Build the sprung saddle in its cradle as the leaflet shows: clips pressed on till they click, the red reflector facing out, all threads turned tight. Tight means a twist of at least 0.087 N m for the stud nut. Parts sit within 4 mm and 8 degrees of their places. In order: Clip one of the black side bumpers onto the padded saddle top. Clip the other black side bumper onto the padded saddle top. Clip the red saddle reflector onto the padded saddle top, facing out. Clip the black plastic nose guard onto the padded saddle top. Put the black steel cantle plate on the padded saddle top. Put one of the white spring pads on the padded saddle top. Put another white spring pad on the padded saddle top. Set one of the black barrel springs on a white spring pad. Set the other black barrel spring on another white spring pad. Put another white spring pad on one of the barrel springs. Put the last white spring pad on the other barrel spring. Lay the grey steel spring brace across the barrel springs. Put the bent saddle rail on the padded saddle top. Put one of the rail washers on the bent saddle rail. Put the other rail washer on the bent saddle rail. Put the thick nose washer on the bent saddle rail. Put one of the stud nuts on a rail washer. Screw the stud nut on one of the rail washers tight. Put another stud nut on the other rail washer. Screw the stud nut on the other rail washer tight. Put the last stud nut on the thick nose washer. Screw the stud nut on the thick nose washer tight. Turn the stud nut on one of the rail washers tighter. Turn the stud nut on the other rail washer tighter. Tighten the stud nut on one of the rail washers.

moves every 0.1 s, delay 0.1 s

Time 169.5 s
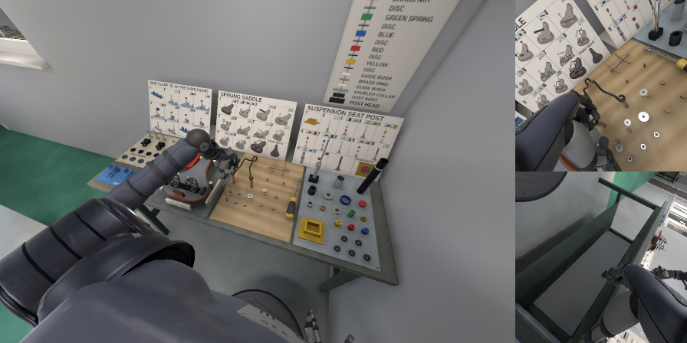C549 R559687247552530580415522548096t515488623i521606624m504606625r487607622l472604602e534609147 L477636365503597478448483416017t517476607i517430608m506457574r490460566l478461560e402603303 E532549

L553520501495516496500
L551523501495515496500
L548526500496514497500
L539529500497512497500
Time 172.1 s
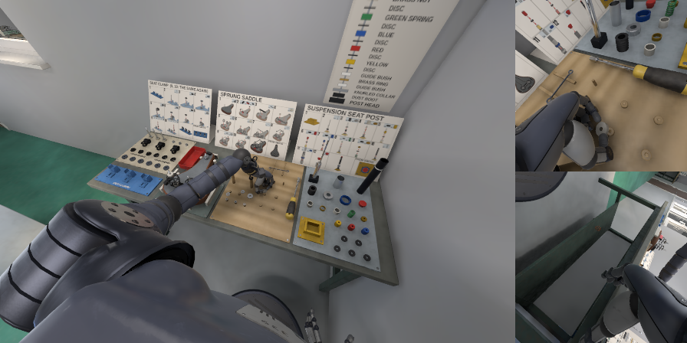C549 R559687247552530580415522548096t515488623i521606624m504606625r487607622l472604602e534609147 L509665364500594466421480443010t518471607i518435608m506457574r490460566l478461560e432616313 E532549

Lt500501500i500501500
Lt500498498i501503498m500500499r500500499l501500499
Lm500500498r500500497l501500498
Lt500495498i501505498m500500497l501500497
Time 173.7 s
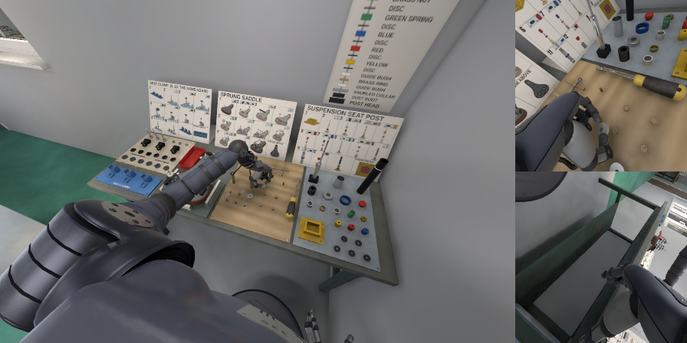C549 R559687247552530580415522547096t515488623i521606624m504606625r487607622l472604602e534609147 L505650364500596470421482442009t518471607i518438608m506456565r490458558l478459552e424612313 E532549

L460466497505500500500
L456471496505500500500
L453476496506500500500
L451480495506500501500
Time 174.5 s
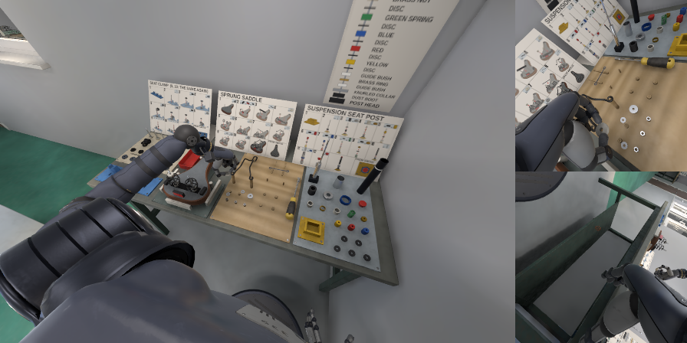C549 R559687247552530580415522547096t515488623i521606624m504606625r487607622l472604602e534609147 L466629361501599489421494439009t518471607i518438608m506455563r490458556l478458551e392597295 E532549

L448494496505500501500
L448497496504499500500
L453500497504499500500
L460503497503500501500
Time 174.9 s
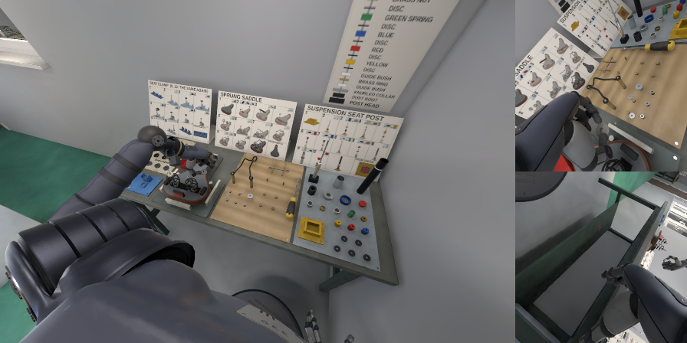C549 R559687247552530580415522547096t515488623i521606624m504606625r487607622l472604602e534609147 L447626360501600496421498438009t518471607i518438608m506455563r490458556l478458551e389598283 E532549

L471505497502500501500
L480506498
L490504500
L497502500
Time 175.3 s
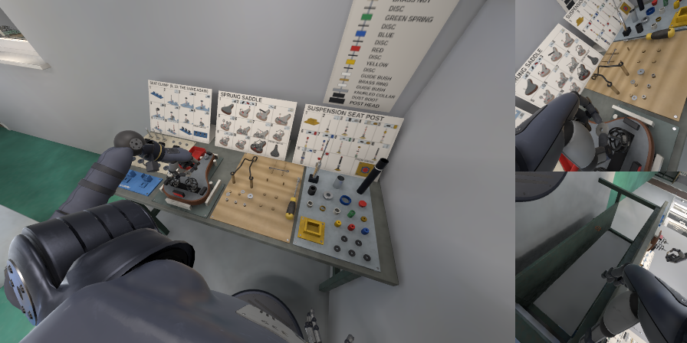C549 R559687247552530580415522548096t515488623i521606624m504606625r487607622l472604602e534609147 L433628359500600500421500438009t518471607i518438608m506455563r490458556l478458551e389600274 E532549

hold
hold
L501500500
L502501500
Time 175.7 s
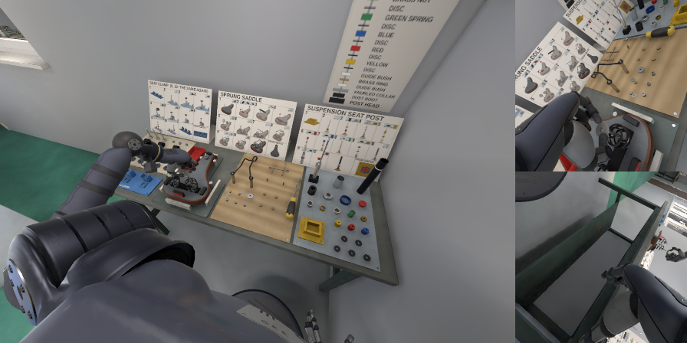C549 R559687247552530580415522548096t515488623i521606624m504606625r487607622l472604602e534609147 L433628359500600500421500438009t518471607i518438608m506455563r490458556l478458551e389600274 E532549

L501503500
L500505500
L500507500
L500506500
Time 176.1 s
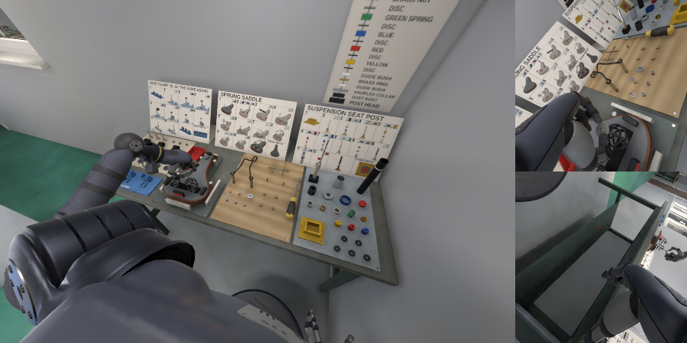C549 R559687247552530580415522548096t515488623i521606624m504606625r487607622l472604602e534609147 L433630359500600500421500438009t518471607i518438608m506455563r490458556l478458551e389601274 E532549

L500504500
hold
hold
hold
L500506500
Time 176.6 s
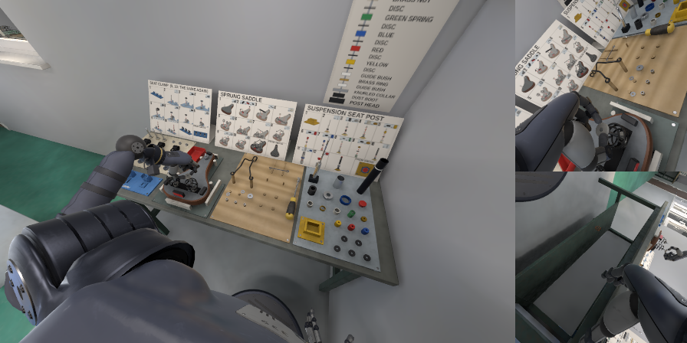C549 R559687247552530580415522548096t515488623i521606624m504606625r487607622l472604602e534609147 L433631359500600500421500438009t518471607i518438608m506455563r490458556l478458551e389601274 E532549

L500512500
L500513500
L500510500501500500500
hold
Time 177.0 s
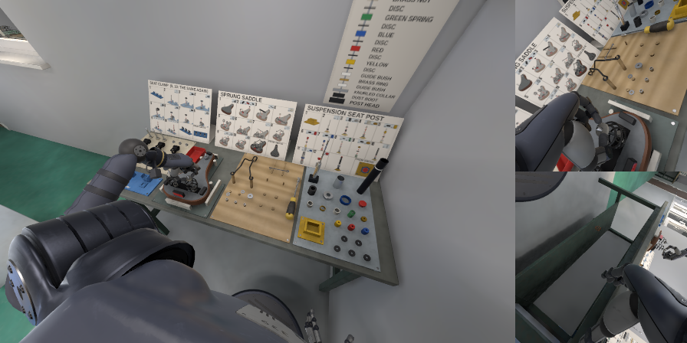C549 R559687247552530580415522548096t515488623i521606624m504606625r487607622l472604602e534609147 L433636359500600500421500438009t518471607i518438608m506455563r490458556l478458551e390603272 E532549

hold
hold
L500501500t501492496i502508496m500500499
Lt500497499i500503499m500500499
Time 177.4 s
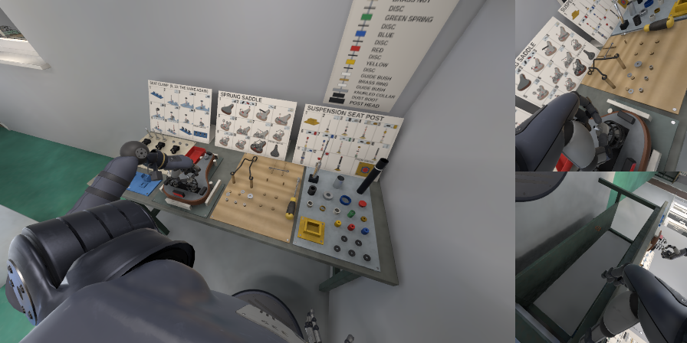C549 R559687247552530580415522548096t515488623i521606624m504606625r487607622l472604602e534609147 L433637359500600500421500438009t518471607i518438608m506455563r490458556l478458551e390603272 E532549

Lt500501500i500499500m500500501
Lt500502500i499498500m500500501
Lt500504500i500496500
L500500500t499505500i499494500m500500501r500500501l500500501
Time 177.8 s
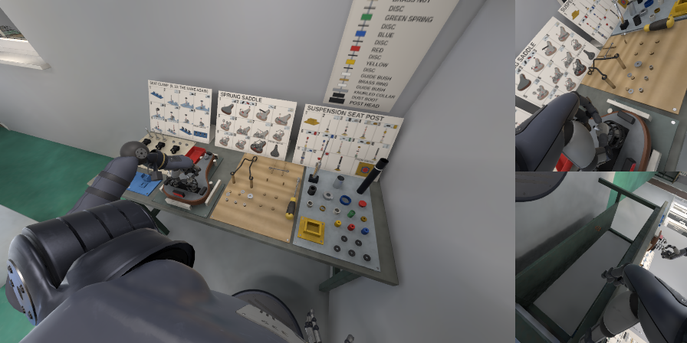C549 R559687247552530580415522548096t515488623i521606624m504606625r487607622l472604602e534609147 L433637359500600500421500438010t518471607i518437608m506455564r490458556l478458551e390603272 E532549

Lt500502500m500501505r500501502l500501504
Lt500500499m500500506r500502506l500501503
L500499500t500499499m500500506r500501504l501502505
L500495500i500500499m500500505l500500503
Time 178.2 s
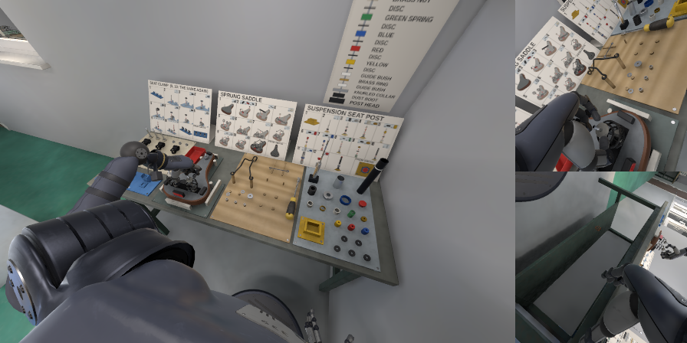C549 R559687247552530580415522548096t515488623i521606624m504606625r487607622l472604602e534609147 L433637359500600500421500438016t517475607i517432608m506456568r490459559l478459554e390603272 E532549

L500490500m500501504r500500502l500500503
L500485500m500501503l500500502
L501482500r500500502
L501483500r500500502
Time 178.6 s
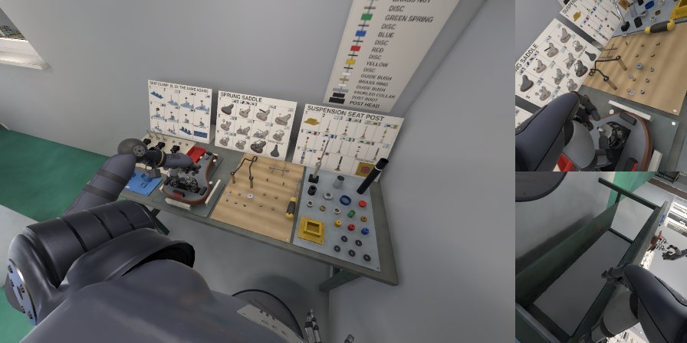C549 R559687247552530580415522548096t515488623i521606624m504606625r487607622l472604602e534609147 L433632359500600501421500438015t517475606i517432607m506456574r490459563l478460558e389601273 E532549

L500486500r500500502l501500501
Lr500500502
L500498500
Ll500501501
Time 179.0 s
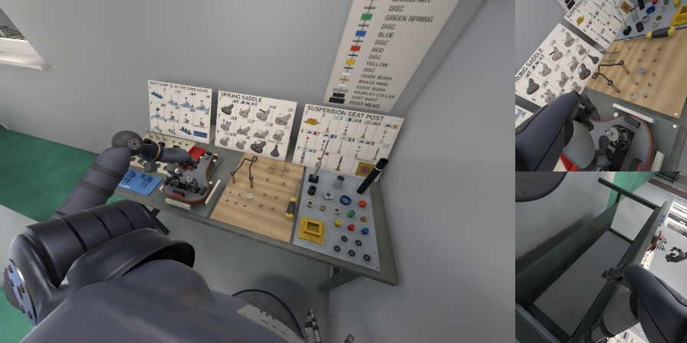C549 R559687247552530580415522548096t515488623i521606624m504606625r487607622l472604602e534609147 L433627359500600501421500438015t517475606i517432607m506457574r490459565l479460559e389600274 E532549

Lr500501501
hold
Lt500502504i500496506m500500504
Lt501512513i500485515m499495523
Lt500525517i502472517m498472544
Lt501531513i504469510m499448545
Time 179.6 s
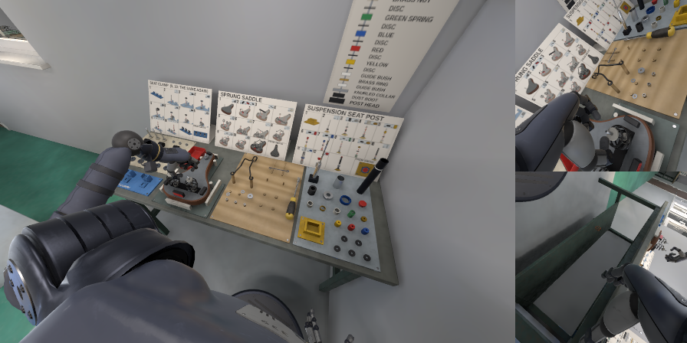C549 R559687247552530580415522548096t515488623i521606624m504606625r487607622l472604602e534609147 L433627359500600500421500438027t518481615i517422619m506456588r490460566l478461560e389600274 E532549

Lt500527504i505481503m499444528
Lt498515499i505492499m502461508
Li503497499m502482500
hold
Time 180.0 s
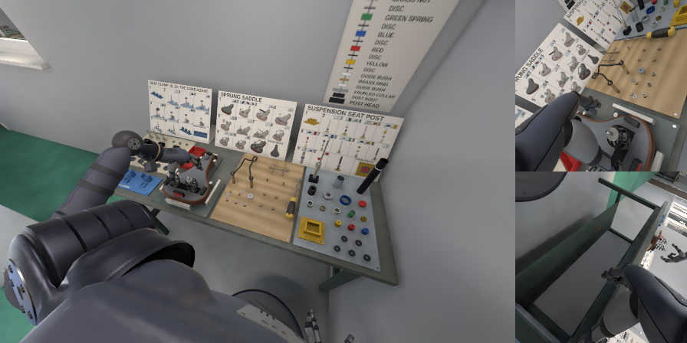C549 R559687247552530580415522548096t515488623i521606624m504606625r487607622l472604602e534609147 L433627359500600500421500438096t518510623i522397625m505400626r490460566l478461560e389600274 E532549

Lt499501500
hold
hold
hold
L506496501500499500500t500496501i501508501m500504500
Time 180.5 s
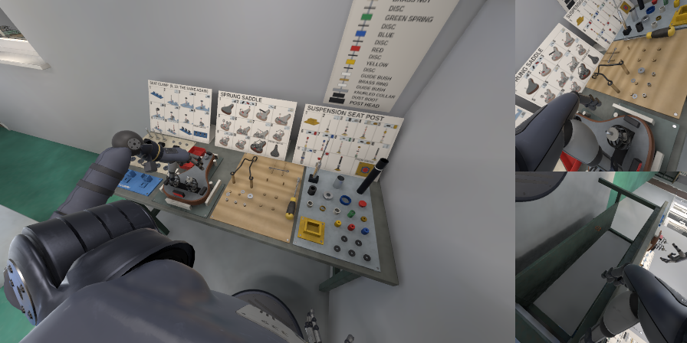C549 R559687247552530580415522548096t515488623i521606624m504606625r487607622l472604602e534609147 L433627359500600500421500438096t515513623i523394624m506394625r490460566l478461560e389600274 E532549

L513492502500498500500t500488501i501516501m500512500
L522494503500497500500t500489501i500515501m500512500
L531499505500496500500t500487500i500513500m500512500
L540504507500494500500t500487500i500513500m500512500
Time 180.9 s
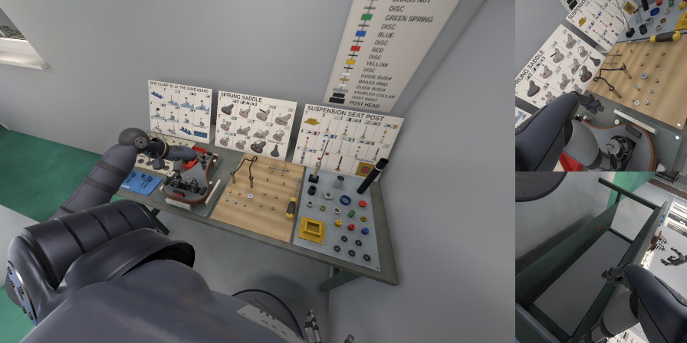C549 R559687247552530580415522548096t515488623i521606624m504606625r487607622l472604602e534609147 L442625361500600500424500435077t515500624i524411625m506406625r490460566l478461560e389600279 E532549

L546506509500492500500t500487500i500512500m500512500
L548509511500490500500t500487500i500512500m500512500
L549510513501490500500t500488500i500512500m500512500
L548511514501489499500t500490500i500512500m500512500
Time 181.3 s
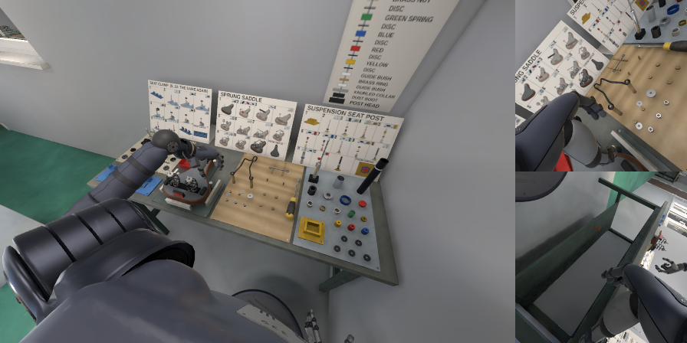C549 R559687247552530580415522548096t515488623i521606624m504606625r487607622l472604602e534609147 L462629365499600500433499425046t515485624i524426625m506421625r490460566l478461560e393600291 E532549

L548512516500489499500t500491500i500511500m500512500e531518531
L547513517500488499500t500491500i500505500m500512500
L547513518501488499500t500490500i500504500m500505500
L546514519501488500500t500497500m500505500
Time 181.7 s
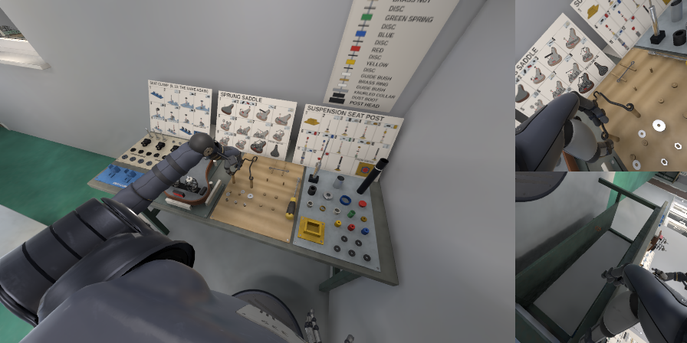C549 R559687247552530580415522548096t515488623i521606624m504606625r487607622l472604602e534609147 L480634371500600500446500416025t515475624i524436625m506434625r490460566l478461560e404606301 E532549

L545514520500489500500t500496500
L545514521500489500500t500499500i500502500
L545515522501489500500t500492498i499504499m500504499r500499498l501500499
L544515523501489500500t500498499i500501499m500502499r500499500l501500500
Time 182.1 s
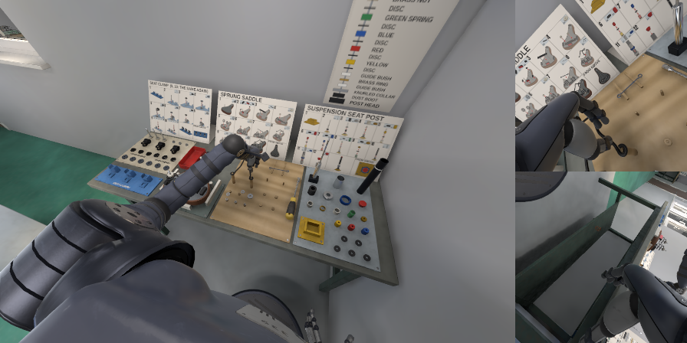C549 R559687247552530580415522548096t515488623i521606624m504606625r487607622l472604602e534609147 L501641381500600500462499407016t515470624i524439625m506438625r490460566l479461559e431616312 E532549

L542516523501489500500t500499500i500499500m500499500
L541517524501490500500m500498501r500500501
L539518523500492500500
L534518520500493500500
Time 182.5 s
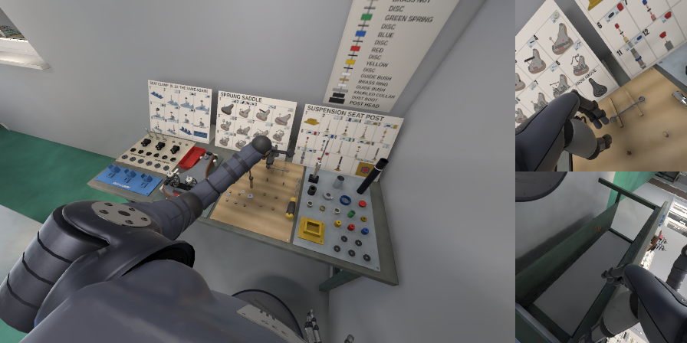C549 R559687247552530580415522548096t515488623i521606624m504606625r487607622l472604602e534609147 L519648391499600500476499403016t515469624i524438625m506437626r490459566l479461560e453617317 E532549

L528517517501494499500
L519516512501496499500
L511514507
L504509503500499500500
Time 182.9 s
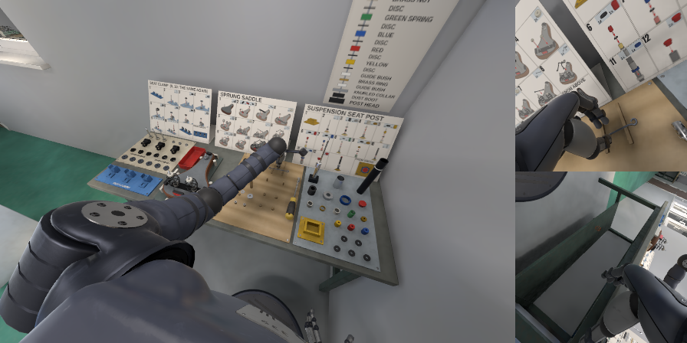C549 R559687247552530580415522548096t515488623i521606624m504606625r487607622l472604602e534609147 L528654397500600500482500402016t515469624i524438625m506437626r490460566l479461560e464615319 E532549

L501503501
hold
hold
L500505499
L500510499
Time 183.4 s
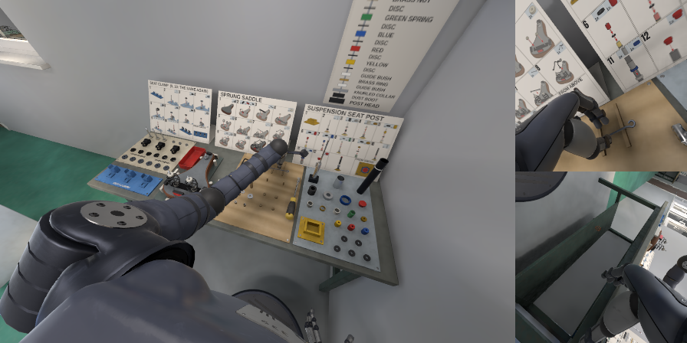C549 R559687247552530580415522548096t515488623i521606624m504606625r487607622l472604602e534609147 L529655397500600500482500402016t515469624i524438625m506437626r490460566l479461560e465615319 E532549

L500514499
L500514500
L500511500
L500507500
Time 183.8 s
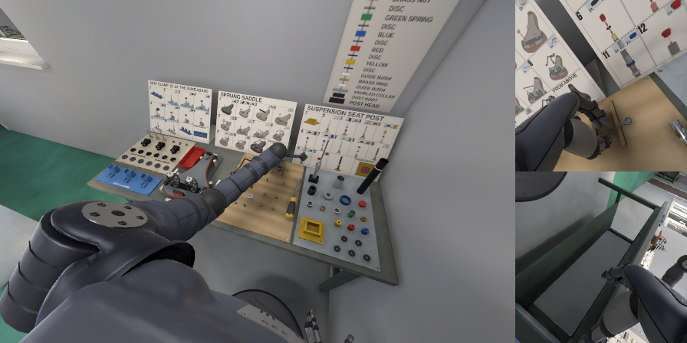C549 R559687247552530580415522548096t515488623i521606624m504606625r487607622l472604602e534609147 L529660397500600500482500402016t515469624i524438625m506437626r490460566l479461560e465616318 E532549

hold
L500501500
Lt500496500i500504500m500505499
Li500505500m500506499
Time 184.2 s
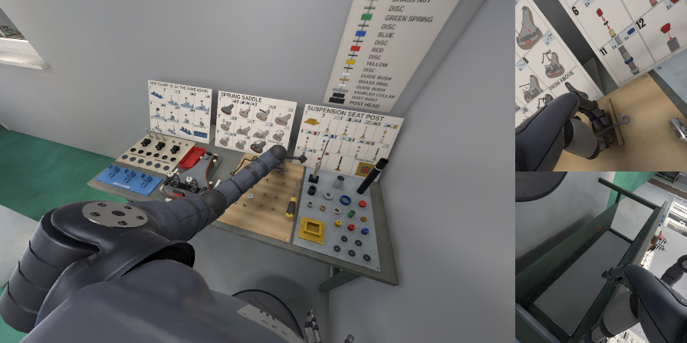C549 R559687247552530580415522548096t515488623i521606624m504606625r487607622l472604602e534609147 L529662397500600500482500402016t515469624i524438625m506437626r490460566l479461560e465616317 E532549

L500500500500499500500t500496500i500505500
Lt500496500i500505500m500504500
Li500505500m500504500
Lt500496500i500506500m500504500
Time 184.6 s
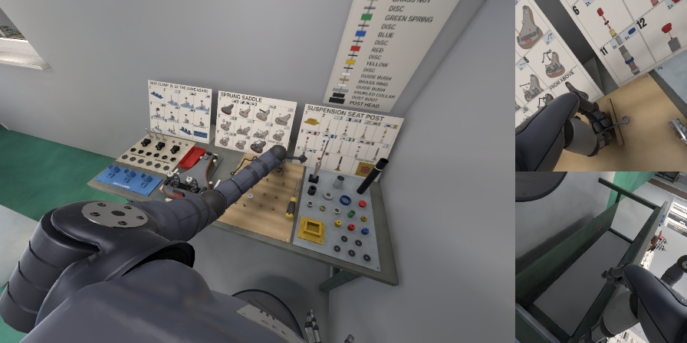C549 R559687247552530580415522548096t515488623i521606624m504606625r487607622l472604602e534609147 L529662397500600500483500401005t515464624i524444626m506444625r490460566l479461560e465616317 E532549

Lt500496500m500505500
Lt500499500i500502500m500501500
Lt500494498i499503499m500501499r500500498l500500498
Li499502498r500500497l500500497
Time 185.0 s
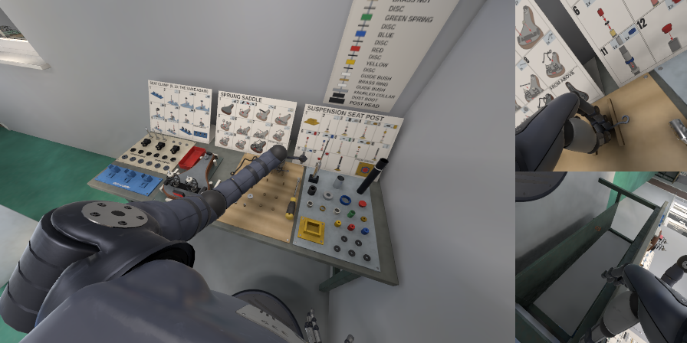C549 R559687247552530580415522548096t515488623i521606624m504606625r487607622l472604602e534609147 L529662397500600500483500401001t515463625i524447626m506446626r490460566l479461560e466616317 E532549

Lt500492497i499504498m500504498
Lt501493498r500500497l500500497
Li499505499r500500497
Lm499504499l500499498
